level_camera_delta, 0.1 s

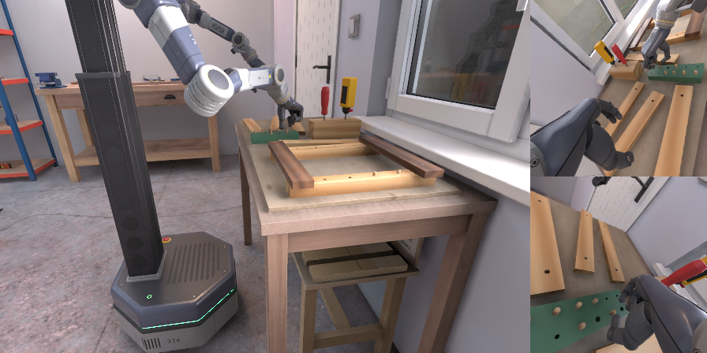R 82 246 1055, 4 100 5, 60 -6 80, 13, tips 18 27 107, 17 66 108, 6 44 74, -10 40 66, -21 39 60. L -14 127 1331, 0 100 0, -90 0 44, 60, tips 15 -9 125, 23 -84 126, 6 -84 125, -10 -40 66, -22 -39 59. Base. Camera 1065, -1 39 92, 100 2 0

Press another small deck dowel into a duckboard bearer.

R500511500500500500494t500504500i500495500m500500500r500500500l500500500 L500500500500500500501t500500500i500500500m500500500r500500500l500500500 B500500500
